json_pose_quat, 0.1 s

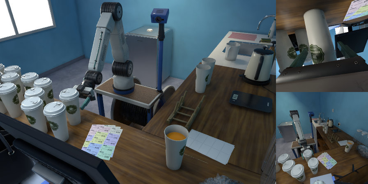R 833 74 103, 95 17 -26, -17 98 0, 102. Camera 1416 825 689, -74 -45 -50, -51 86 -2
{"arm": {"position": [0.833, 0.074, 0.103], "rotation": [0.607, -0.068, 0.790, 0.055], "gripper": 0.102}}

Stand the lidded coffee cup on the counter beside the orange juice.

{"arm": {"position": [0.841, 0.074, 0.100]}}
